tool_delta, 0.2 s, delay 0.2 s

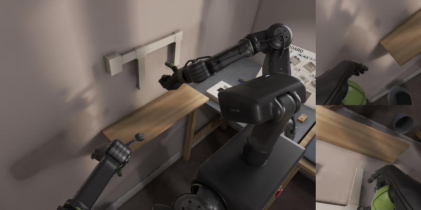R 40 560 815, -50 5 87, -20 97 -17, 40, tips 15 9 124, 15 84 126, 7 44 74, -10 40 66, -21 39 60. L -173 772 501, 0 100 0, 67 0 -74, 96, tips 15 12 123, 21 -106 124, 4 -106 125, -13 -107 122, -28 -104 102. Base. Camera 1769, 1 68 74, 100 -1 0

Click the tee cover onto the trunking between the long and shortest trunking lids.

done
